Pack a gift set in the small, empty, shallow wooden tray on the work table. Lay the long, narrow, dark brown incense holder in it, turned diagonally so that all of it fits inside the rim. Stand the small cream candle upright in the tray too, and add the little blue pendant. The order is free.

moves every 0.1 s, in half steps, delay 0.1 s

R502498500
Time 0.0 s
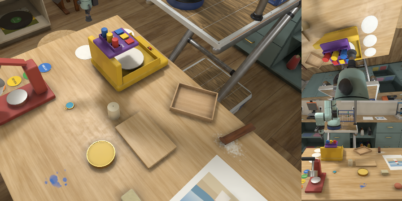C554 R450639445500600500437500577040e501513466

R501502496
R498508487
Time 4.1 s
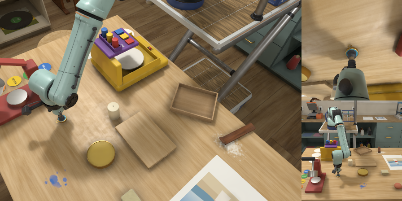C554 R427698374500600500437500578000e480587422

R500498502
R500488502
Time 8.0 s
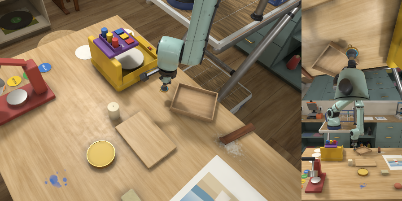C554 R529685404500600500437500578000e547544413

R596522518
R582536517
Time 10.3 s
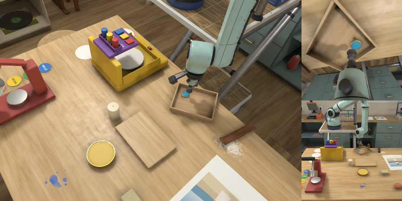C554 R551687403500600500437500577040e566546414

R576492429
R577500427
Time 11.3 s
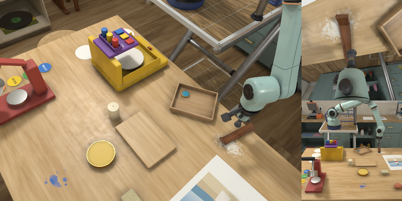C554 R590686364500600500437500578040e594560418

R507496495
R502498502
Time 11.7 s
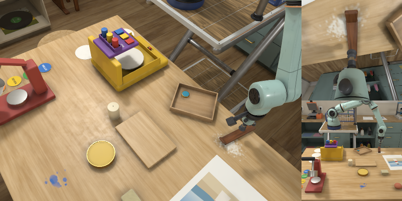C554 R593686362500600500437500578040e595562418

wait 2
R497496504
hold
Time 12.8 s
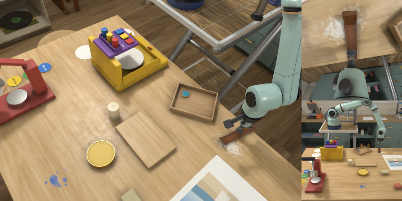C554 R592692362500600500437500578000e595565416

R499524504
R501516504
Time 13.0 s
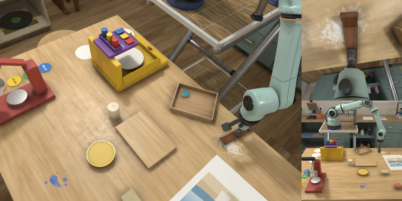C554 R592696362500600500437500578000e595569415

R500512502
hold
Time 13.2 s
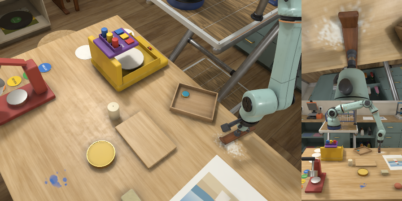C554 R592697362500600500437500578000e595570415

hold
R500498502
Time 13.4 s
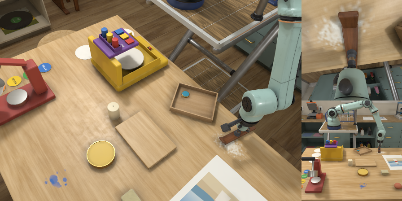C554 R592697362500600500437500578000e595570414

R500486502
R500464500
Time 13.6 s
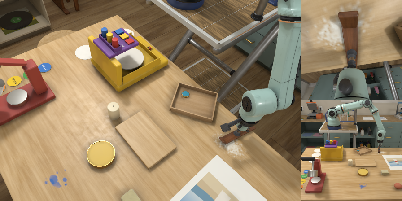C554 R592697362500600500437500578000e595570414

R500446502
R490446512
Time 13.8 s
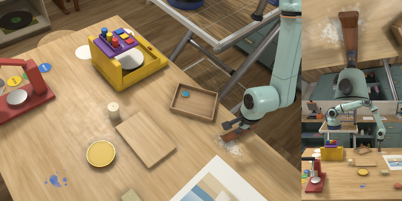C554 R591692362500600500437500578000e595567415

R480454521
R480472521
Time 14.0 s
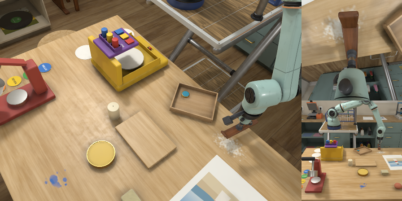C554 R590687364500600500437500577000e594562417

R485488516
R490496508
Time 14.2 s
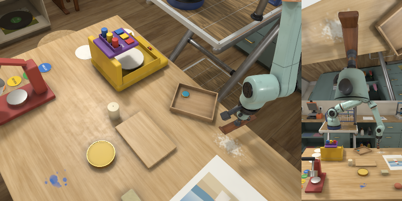C554 R588684366500600500437500578000e593558418

hold
hold
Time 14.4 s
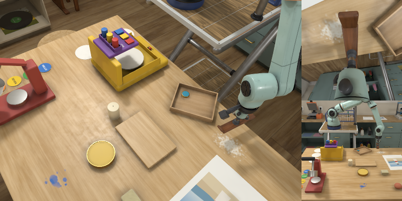C554 R587684367500600500437500578000e592557418

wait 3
R502500500
hold
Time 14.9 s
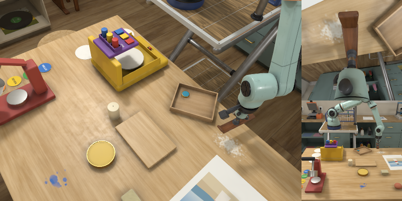C554 R587684367500600500437500578000e592557418

hold
hold
R492498509
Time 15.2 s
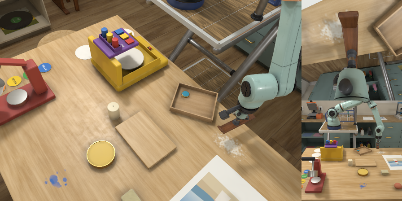C554 R587685366500600500437500578000e592558418

R480498521500502500500
R463496536500506500500
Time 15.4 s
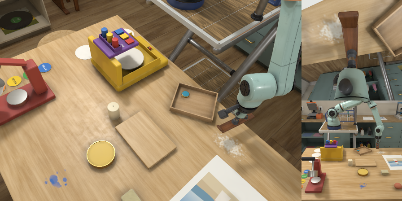C554 R586685368500600500437500578000e592557418

R448496551500508500500
R436496561500510500500
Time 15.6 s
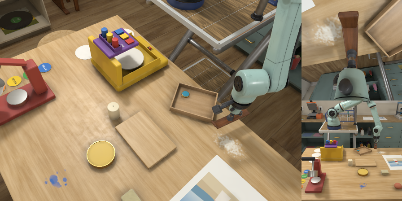C554 R581684372500600500439500579000e590555419

R428496568500512500500
R426496570500512500500
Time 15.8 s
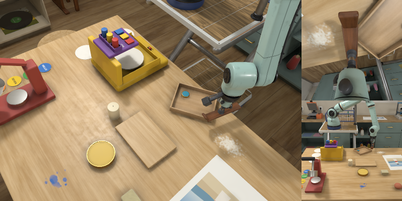C554 R574684380500600500443500582000e586552419

R428498570502512500500
R433504565502510500500
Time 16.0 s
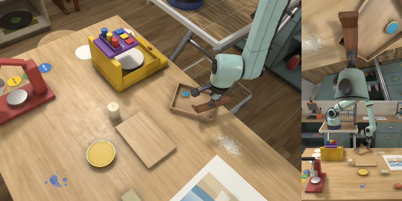C554 R565684387500600500446500584000e581548418

R443512555500508500500
R465516534500506500500
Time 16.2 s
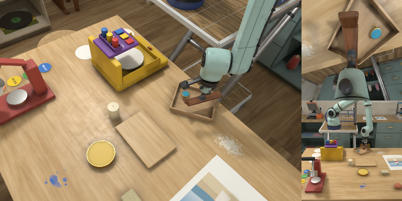C554 R558685394500600500450500586000e575546417

R485518516
R495512505500502502500
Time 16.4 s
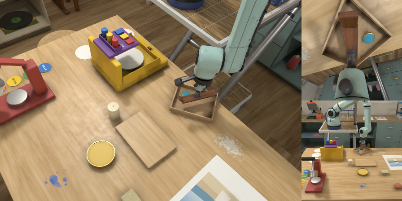C554 R555687397500600500451500587000e571547415

hold
R502498500500500500500
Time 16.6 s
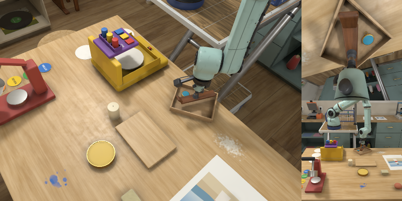C554 R555688398500600500452500588000e571548414

hold
R502500502
R500506502
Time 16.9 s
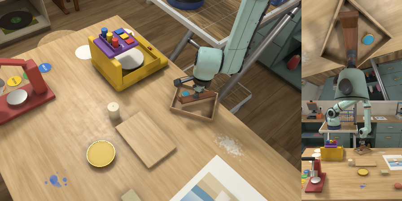C554 R555688397500600500452500588000e571548414

R500512500
R502518500
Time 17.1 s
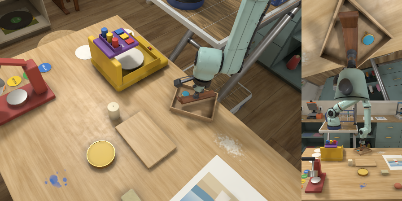C554 R555689398500600500452500588000e571549414

R502522500
R500522500
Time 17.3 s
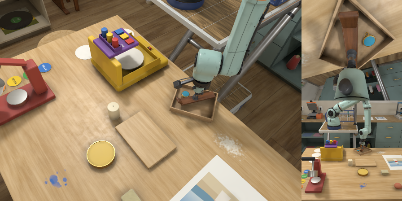C554 R555691398500600500452500588000e571551413

R500518502
R500514502
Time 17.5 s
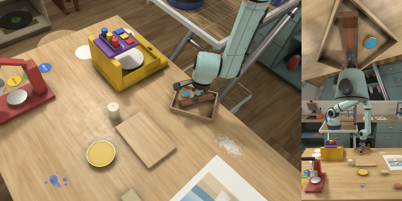C554 R555694397500600500452500588000e571554411

R500512502
hold
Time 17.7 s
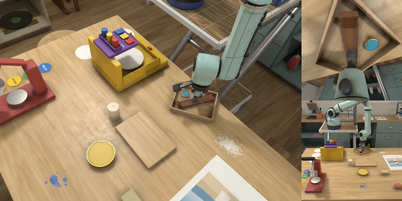C554 R555696397500600500452500588000e571555411

hold
R502504500500500500530
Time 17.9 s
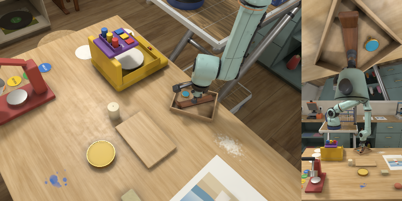C554 R555696397500600500452500588000e570556410

hold
hold
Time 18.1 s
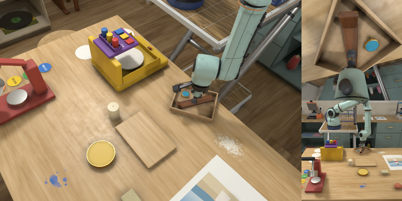C554 R555696397500600500452500588000e570556410

hold
hold
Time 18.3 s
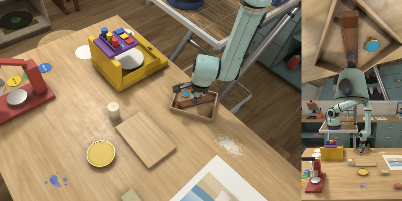C554 R555697397500600500452500588040e570556410

R500498502
R500492502
R500484502
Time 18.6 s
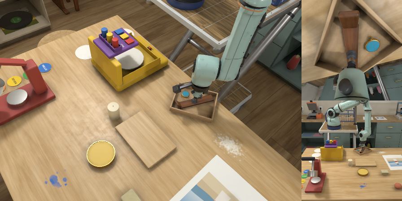C554 R555697397500600500452500588040e570556410

R498466502
R494444501
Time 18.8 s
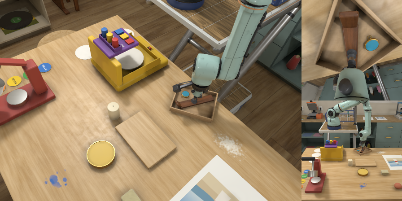C554 R555695397500600500452500588040e570555411

R474436495
R439446487
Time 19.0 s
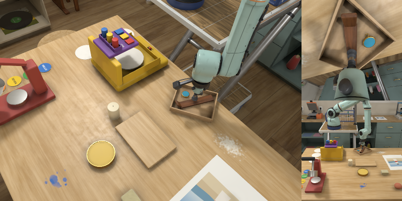C554 R554689397500600500452500588040e570549414

R414460482
R404474480
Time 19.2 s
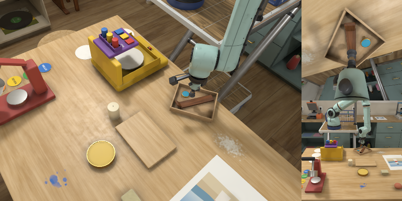C554 R548683396500600500452500588040e565544416

R402482478
R402486480
